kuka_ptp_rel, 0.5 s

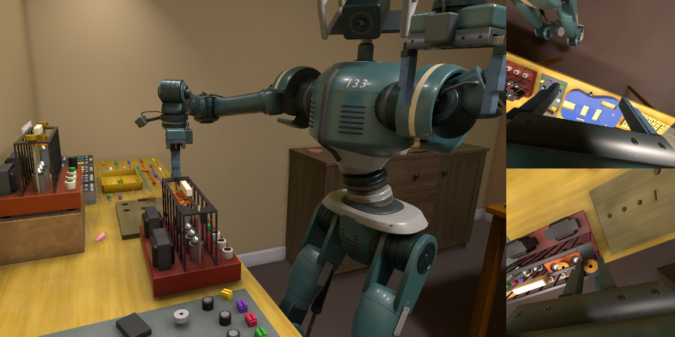R joints 70 58 -62 112 -96 103 71, 421 -266 185, 0 0 -100, -33 -94 0, 25. L joints 23 126 11 123 -42 99 -148, 252 332 408, 0 0 -100, 0 100 0, 110. Torso joints 419. Base. Camera 767 612 437, -54 -80 -25, -83 56 2

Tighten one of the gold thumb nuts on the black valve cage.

R: PTP_REL {A1 -0.88, A2 -0.22, A3 0.92, A4 -0.21, A5 -0.50, A6 0.35, A7 56.04}
R: GRIP(0.0)
L: PTP_REL {A1 -0.06, A2 -0.04, A3 -0.05, A4 0.11, A5 -0.09, A6 -0.13, A7 0.05}
SET_torso({t1 0.9})
